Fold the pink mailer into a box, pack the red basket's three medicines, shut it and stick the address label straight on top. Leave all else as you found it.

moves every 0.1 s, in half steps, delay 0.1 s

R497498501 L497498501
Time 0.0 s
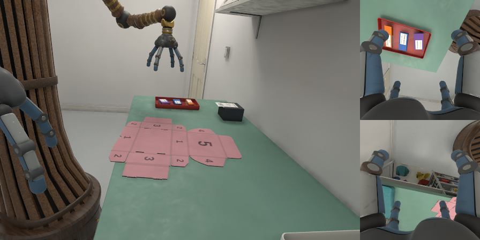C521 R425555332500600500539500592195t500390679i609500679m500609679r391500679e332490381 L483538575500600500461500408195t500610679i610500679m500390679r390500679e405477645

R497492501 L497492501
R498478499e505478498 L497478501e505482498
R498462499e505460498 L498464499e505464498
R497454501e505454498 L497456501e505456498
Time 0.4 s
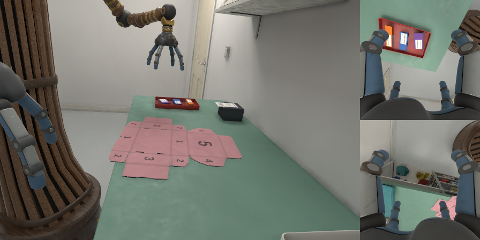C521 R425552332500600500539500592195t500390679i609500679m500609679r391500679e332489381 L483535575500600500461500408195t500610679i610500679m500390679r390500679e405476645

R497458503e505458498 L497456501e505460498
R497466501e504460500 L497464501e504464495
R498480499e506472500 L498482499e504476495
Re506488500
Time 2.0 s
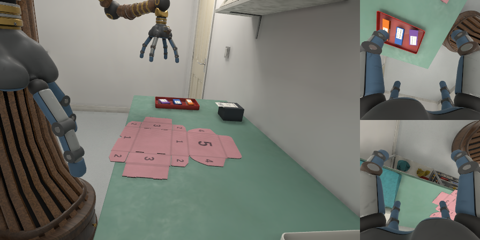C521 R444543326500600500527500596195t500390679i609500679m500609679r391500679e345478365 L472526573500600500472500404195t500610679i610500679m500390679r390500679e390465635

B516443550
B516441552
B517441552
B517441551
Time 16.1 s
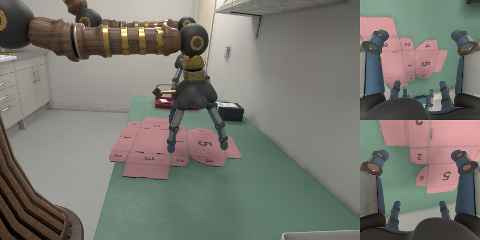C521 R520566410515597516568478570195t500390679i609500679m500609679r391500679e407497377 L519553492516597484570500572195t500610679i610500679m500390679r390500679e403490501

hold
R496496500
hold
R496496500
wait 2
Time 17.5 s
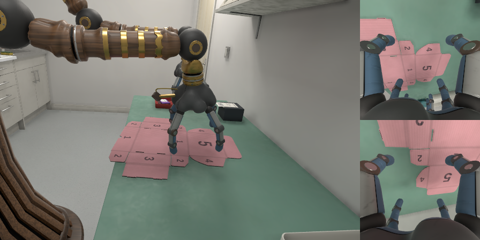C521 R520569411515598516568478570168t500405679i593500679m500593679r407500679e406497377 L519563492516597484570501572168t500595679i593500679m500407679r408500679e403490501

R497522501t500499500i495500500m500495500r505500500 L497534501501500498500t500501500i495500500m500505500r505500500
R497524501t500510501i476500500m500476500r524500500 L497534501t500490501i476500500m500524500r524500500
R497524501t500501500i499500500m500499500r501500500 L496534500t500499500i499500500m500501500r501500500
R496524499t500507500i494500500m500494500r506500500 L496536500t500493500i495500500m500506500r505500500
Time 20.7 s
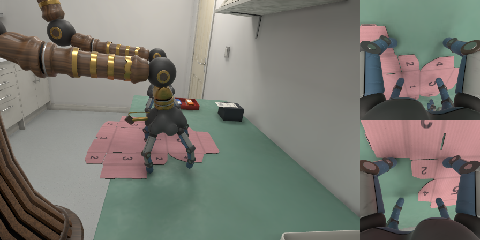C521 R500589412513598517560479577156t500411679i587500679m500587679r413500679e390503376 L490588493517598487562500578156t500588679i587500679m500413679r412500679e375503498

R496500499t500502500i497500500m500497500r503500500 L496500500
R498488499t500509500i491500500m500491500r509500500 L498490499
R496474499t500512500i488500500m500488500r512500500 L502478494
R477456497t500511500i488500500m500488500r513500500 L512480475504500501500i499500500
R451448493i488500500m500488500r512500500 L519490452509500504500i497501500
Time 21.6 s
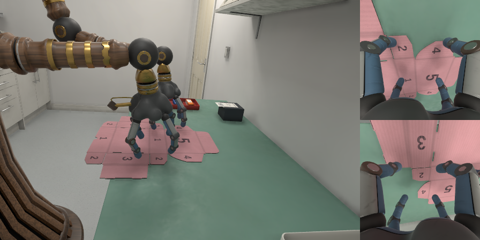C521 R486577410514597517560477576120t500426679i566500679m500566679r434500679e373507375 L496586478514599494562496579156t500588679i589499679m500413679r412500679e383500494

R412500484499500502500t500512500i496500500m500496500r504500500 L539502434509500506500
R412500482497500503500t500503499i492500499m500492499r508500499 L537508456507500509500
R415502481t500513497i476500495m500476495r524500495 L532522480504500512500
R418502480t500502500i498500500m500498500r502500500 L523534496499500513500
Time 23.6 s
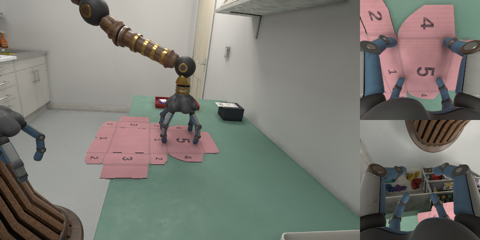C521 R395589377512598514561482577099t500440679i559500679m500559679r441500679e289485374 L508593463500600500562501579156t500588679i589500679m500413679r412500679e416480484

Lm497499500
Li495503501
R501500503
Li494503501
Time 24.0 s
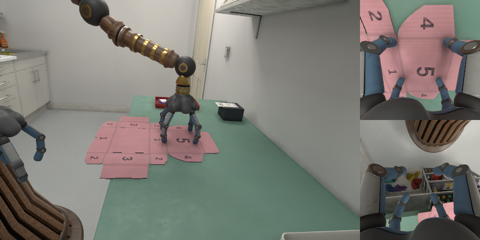C521 R395589377511598514561482577099t500440679i559500679m500559679r441500679e290485374 L508592463500600500562500579156t500588679i589500679m501413679r412500679e416480484

hold
Lm497499500
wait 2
Rt500518501i491500502m500519501r509500502 Lr502499501
Rt500511505i492500503r508500503
Rt500511504i492500502m500519500r508500502 Li494504501
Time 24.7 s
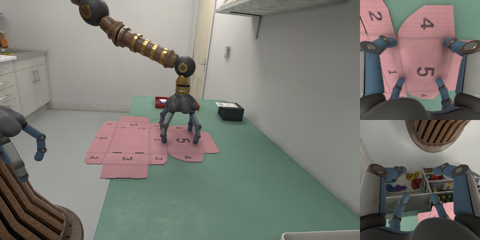C521 R395590377511598514561482577099t500443679i558500679m500562679r442500679e290485374 L508592463500600500562500579156t500588679i589499679m500412679r412500679e416480484

Rt500512503i492500502m500520498r508500502 Li493504501
Rt500512503i492500502m500520498r508500502 Lm497499500
Rt500512502i492500502m500520497r508500502
Rt500516499i492500502m500520496r508500502
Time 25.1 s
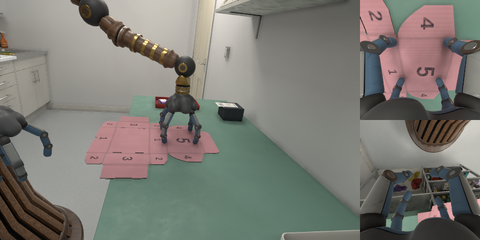C521 R395590377511598514561482577108t500461684i548500682m500589679r452500682e290485374 L508592463500600500562500579156t500588679i589500679m499412679r412500679e416480484

Rt500521495i492500501m500519494r508500501 Lm498499500
Rt500522493i492500501m500519493r508500501
Rt500517494i492500501m500519492r508500501 Li492504501
Ri492500500m500515493r508500500 Lm499500500r503499501
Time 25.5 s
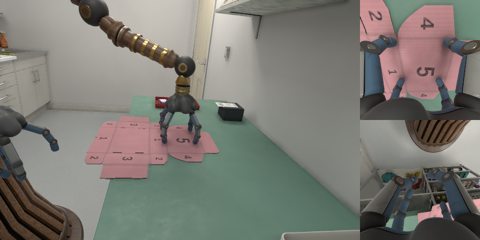C521 R395590377511598514561482577109t500483681i539500684m500612673r461500684e290485374 L508592463500600500562500579157t500588679i589500679m499412679r412500679e416480484

Ri490500499m500512495r510500499
R500508504i488500498m500508497r512500498
R506542517503502499500i488500498m500507498r512500498 Lr503499500
R513576533506504496500i487500496m500506497r513500496 Lm500500501
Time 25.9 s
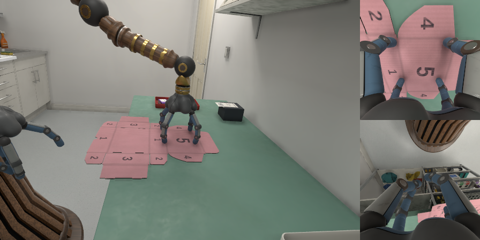C521 R395590378511598514561482577116t500492677i529500684m500629666r472500684e290486374 L508593463500600500562500579157t500588679i589500679m499412679r412500679e416480484

R518584542507504494500i486500495m500507496r514500495 Li491504501
R523576546507504494500i486500495m500507496r513500495e535522494
R528564548505504493500e539524479
R534552550505502493500m500505497r507500497 Lr503500501
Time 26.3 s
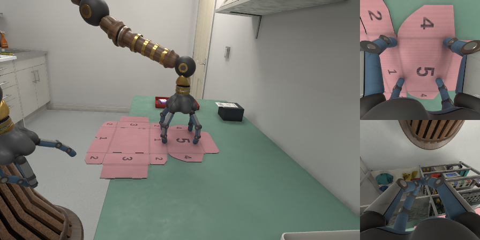C521 R400608386515597518563476574123t500493677i515500680m500636663r485500680e297491374 L509593463500600500562500579157t500588679i588501678m500412679r412500678e416480484

R540538546507500494500 Lm500501500
R540522540m500502499
R528484528 Li493502502
R516444515497500501500
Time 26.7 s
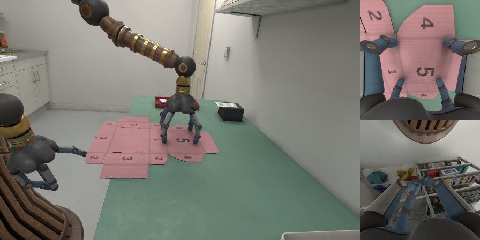C521 R408617396519596522562471573127t500492678i513500680m500640661r486500680e307496373 L509593463500600500562500579157t500588679i587501678m500412679r412500679e416480484

R512420507497502503500
R514410503496500505500 Li493501502
R519404501493500506500m499501499
R525402503493500506500m499500499e504502510 Li494501501r503500501
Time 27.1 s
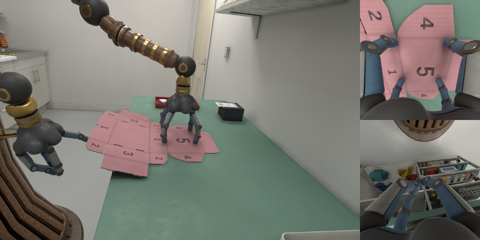C521 R412601398517597519563474573127t500492678i513500680m500639661r486500680e304495374 L509592463500600500562500579157t500588679i587501679m499412678r412500679e416480484

R531404504493500506500 Li495500501m501501501
R539408505493500506500m499501499
R550412505493500506500m499504498
R558418506495500507500m499506497
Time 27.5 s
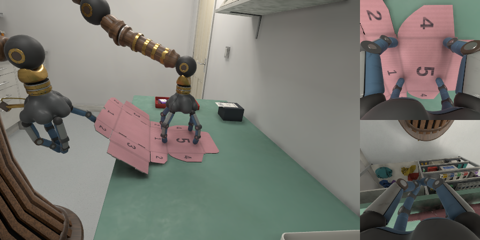C521 R418580399513598514564481575125t500492678i513500680m500637662r486500680e307496375 L509592463499600500562501579157t500588679i587501679m499412679r412500679e417479484

R568426508496500505500m500506496 Li496499501
R576434509496500505500 Lm502502501r502500501
R584444512m501501499
R590454512499500502500m501498501 Li496499501
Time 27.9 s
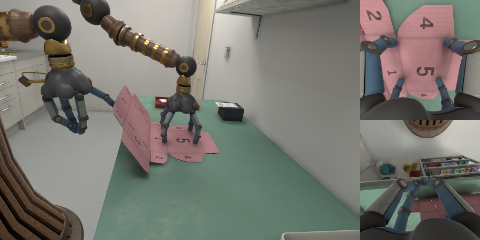C521 R433564400509599510565487575129t500492678i513500680m500641660r486500680e324503375 L509592463499600500562501578157t500588679i587501679m499412679r413500679e417479484

R590466512m501497501
R590478512m500497501 Li496499501
R584488510m497497501 Li496499501r501500500
R576494509m495500499 Li496499501
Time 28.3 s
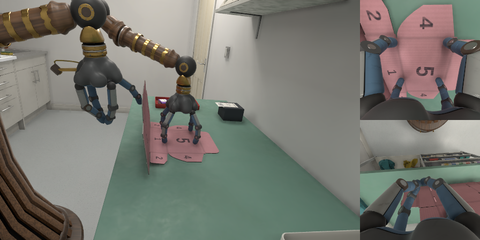C521 R453557403508599509564488576124t500492678i513500680m502636663r486500680e347508376 L509592463500600500562500578157t500588679i587500679m500411679r413500679e416480484

R562500507m493505497 Lm501503501
R547504506m494507496 Lr500500501
R526504506 Li496499501
Rm501506496 Lm501504501r499500500
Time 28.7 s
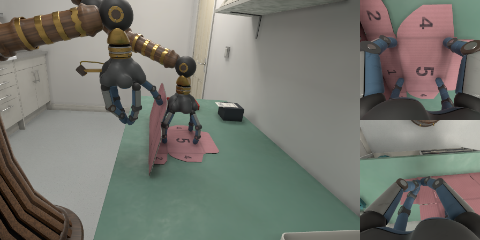C521 R467557404508599509564488575126t500492678i513500680m496638662r486500680e362508376 L509592463500600500562500578157t500588679i588500679m500411679r413500679e416480484

R497498501m506506496
Rm510504497
Rm510501499 Lt500498500i495499501m501503500r501500500
R475496499m507497502 Lt500492500i492500500m500507500r507500500
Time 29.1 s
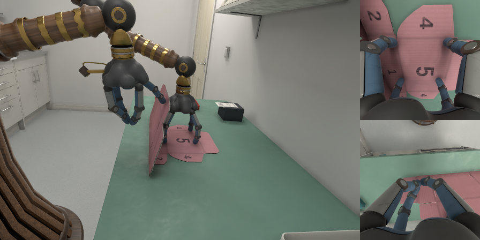C521 R468557405508599510565487575131t500492678i513500680m501643659r486500680e363508376 L509592463500600500562500578157t500588679i587500679m500411679r413500679e416480484

R442494494m501495503 Lt500488500i487500500m500512500r513500500
R419498492m492495503 Lt500490500r513500500
R409506490m489496502 Lt500492500i486500501m500513501r514500501
R407516489m489496502 Lt500494500i486500501m500514501r514500501
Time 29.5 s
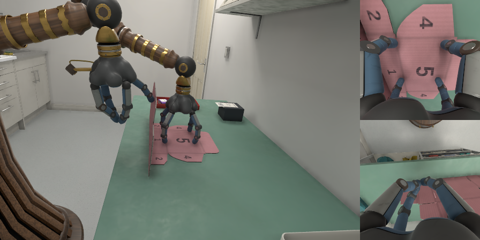C521 R457556403509599510564487575127t500492678i513500680m506639661r486500680e351508375 L509593462500600500562500578147t500580679i585500678m500414678r418500678e415481484

R407524489m489499500 Li486499501m500514501r513500501
R413542491500500500500m492503498e403480505 L488496504t500497500i486499501m500513501r513500501
R419558492501500498500m499506497 L480468503501498496500t500496500i487499501m500513500r512500500
R418550491503500499500m506505498 L476450501501484496500t500495500i489500500m500512500r511500500
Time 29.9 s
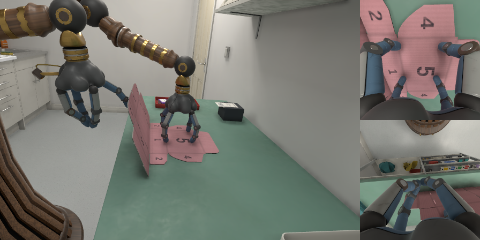C521 R437562401509599510564487575125t500492678i513500680m492637662r486500680e329504375 L508592463500600500562500578129t500574679i573500679m500426679r430500679e413482485

R413532487503500497500m508502499 L470454501501466498500t500490500i488500500m500512500r512500500
R409516475504502495500m506499500 L460464499500454500500t500489500i488500500m500512500r512500500
R408504461503500497500 L453470499499448502500t500488500i488500500m500512500r512500500
R419504461503500497500 L449474499499446502500t500488500i488500500m500512500r512500500
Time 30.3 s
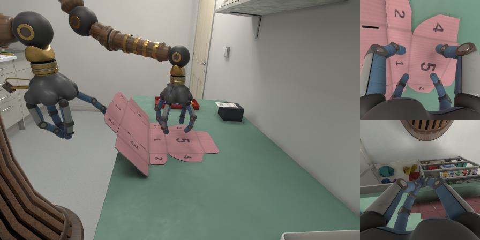C521 R419570397511599513564483575129t500492678i513500680m499641660r486501680e307496375 L502583463502600500543499590105t500564679i560500679m500439679r443500679e401491487

R432516466504500495500e431456501 L447478498501446503500t500488500i488500500m500512500r512500500
R445544472506500496500 L448484501499446502500t500488500i488500500m500512500r512500500
R455572478506500496500 L451488500499446502500t500488500i488500500m500512500r513500500
R467590485504500495500 L455494499499446502500t500488500i487500500m500513500r507500500
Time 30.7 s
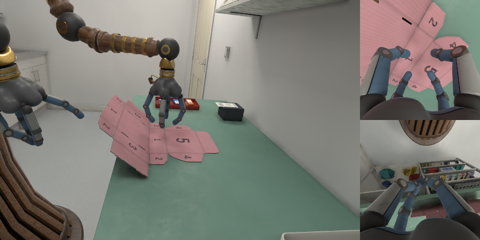C521 R403575389514598516564478574127t500492678i513500680m500639661r487501680e291486374 L491578462501600500502500600077t500549679i546500679m500453679r457500679e389497487

R478596489504500495500 L462498498499448502500t500488500i494500500m500511500r506500500
R491594496504500495500 L468504498499448502500t500495500i494500500m500506500r504500500
R501592503504500495500e527518502 L474508496502446501500t500495500m500504500
R509592510 L476512495502446501500t500491496i485500494m500514494r514500494
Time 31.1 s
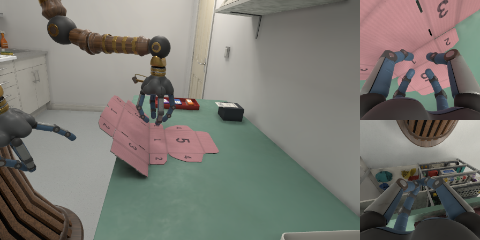C521 R399596387517596520563474573127t500492678i513500680m500639661r487501680e291486371 L482577461500600500462500592050t500535679i536500679m500466679r465500679e381501486

R516590515501502496500 L475514497500448500500t500499500i498500500m500501500r501500500
R513560511 L470518499500454500500t500500501
R502520505 L468520500500460500500t500503502
R497500501500500500500 L462528498500474500500i503500501m500497501r497500501
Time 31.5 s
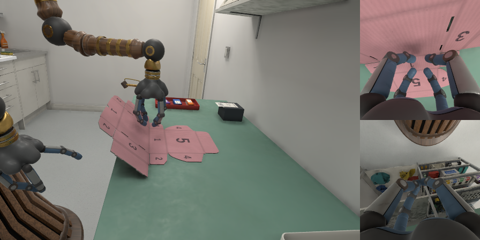C521 R402614389519596522563471572127t500492678i513500680m500639661r487501680e299492372 L477581460500600500429500570042t500532678i530500678m500470678r470500678e376502486

L458534496
R497498501 L467536497
L479534498
L487532499
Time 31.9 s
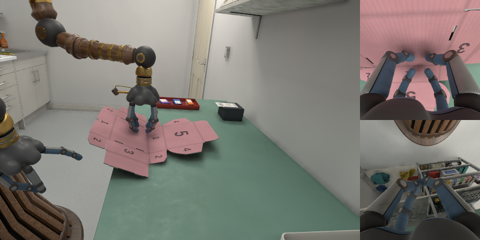C521 R401614389519596522563471572127t500492678i513500680m500639661r487501680e300492372 L469588460500600501421500561046t500533679i533500679m500467679r468500679e370504487

L492528499
L496524500498500499500
L495526502
L495530502
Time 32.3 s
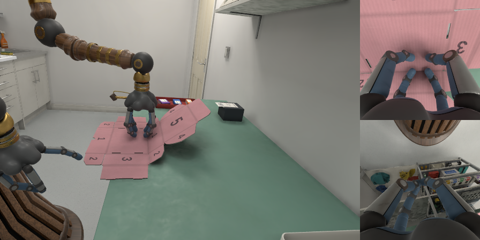C521 R401614389519596522563471572127t500492678i513500680m500639661r487501680e300492372 L468592459500600500421500561045t500533679i532501679m500468678r468501679e369504487

Lm500498501
Lt500500501r499499501
hold
Li501498501r499498501
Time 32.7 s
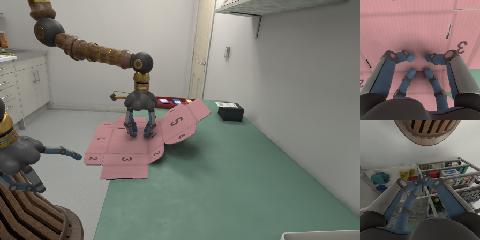C521 R401614389519596522563471572127t500492678i513500680m500639661r487501680e300492372 L468592459500600500421500561045t500533678i533501678m500468678r468501678e370504486

hold
Lm500497501
R504500501
hold
Lt500501502i501498502m500497502
hold
Lr498498502
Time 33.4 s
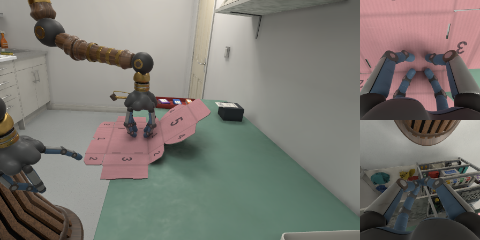C521 R401614389519596522563471572127t500492678i513500680m500639661r487501680e300492372 L468592459500600500421500561045t500532679i532500678m500468678r468500678e370504486

R510504506500498500500
R533516524500496500500
R544514535499494502500 Lt500502501
R536488527496496505500
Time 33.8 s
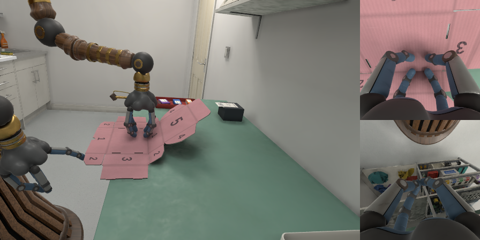C521 R406617393519596522561471574127t500492678i513500680m500639661r487501680e303494372 L468592459500600500421500561045t500532679i532500679m500467679r468500679e370504486

R521456517491498507500 Lm501497502
R515426510487500510500m500503498 Lt500502501
R519410507485500511500m499507496e502502516
R530408505483500515500m498509494 Li502498501
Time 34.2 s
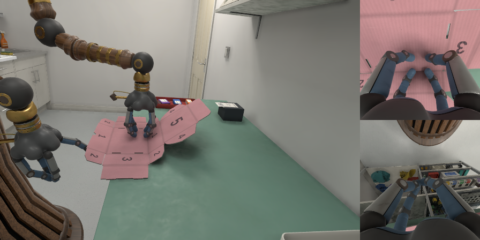C521 R409605396513598515561481577123t500492678i513500680m501634664r487501680e306496374 L468592459500600500421500561045t500532679i532500679m500468679r468500679e370504486

R543418506483502515500m497509493 Lt500503501
R557436508486502514500m496508494 Li503499501m501496502
R563456510489502513500m496506495 Li503499502
R567476511490502509500m496505496
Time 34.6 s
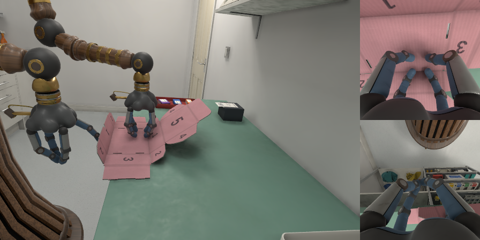C521 R418590396502600502562497578125t500492678i513500680m500637663r487501680e314499376 L468592459501600500421500561045t500532678i532500678m499468679r467501679e370504486

R565494511490502509500m496504497 Lt500503502r497497502
R558510510490502509500m496503497 Lm502495502
R541512505493502506500m496502497
R508498497497504501500m496502498
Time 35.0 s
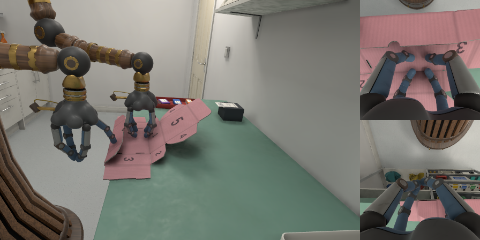C521 R430589398497600496561506579123t500492678i513500680m500635664r487501680e332505376 L469592459501600500421500561045t500532679i532499678m499467679r467501679e370504486

R475492486500506500500m495506496 L491530501t500504502
R450490474503504499500m495507496 Li504500502m504496502
R438496460503504497500m498506496
R440508450m501506496 Lt500505502r498496501
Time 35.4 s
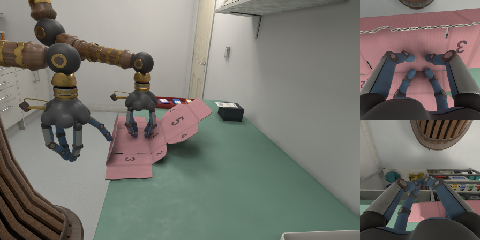C521 R423587394498600498562503579129t500492678i513500680m497641660r487501680e326503376 L469592459501600500421500561045t500532679i532499679m499467679r467501679e370504486

R455518441500502500500m504502498 Li505500502
R476526430500500500500m504498501 Li505500503m505495503
R492526434m502496502e490496504 Li505501503
R499514465
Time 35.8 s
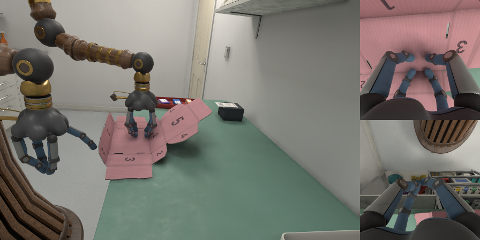C521 R415591380499600499562501578130t500492678i513500680m500641660r487501680e314499375 L469592459501600500421500561045t500532678i532499679m499468679r467500679e370504486

R501504492
Rm500501499 Li506500503m506494503
Lt500505503
Lr497497502
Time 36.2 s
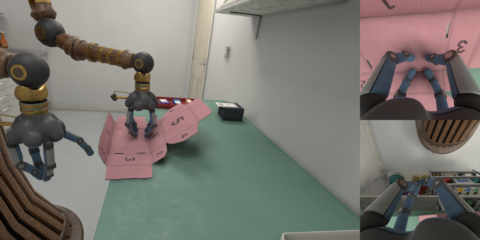C521 R415593378499600499562501578127t500492678i513500680m500638661r487501680e314499376 L469592459500600500421500561045t500532679i532500679m499468679r467499679e370504486

R502500501 Lm507494503
R523498485500498500500 Li507501503
R551496469500494500500 Lm507494502
R571492479497492501500
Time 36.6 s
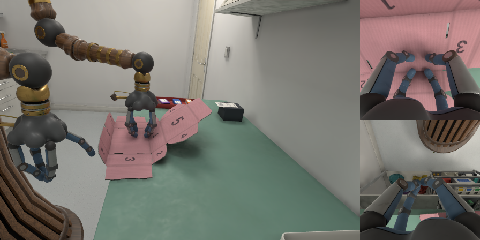C521 R418592375499600499561501579127t500492678i513500680m500638661r487501680e316500375 L469592459501600500420500561045t500532679i532500679m500468679r467499679e370504486

R578488499497490503500 Lt500506502m506494502r497498501
R574480519494486504500m500502499 Lm505494502
R570474534491484505500m499504498 Li508501502
R556474548489482506500m498506497 Li508501503r497498502
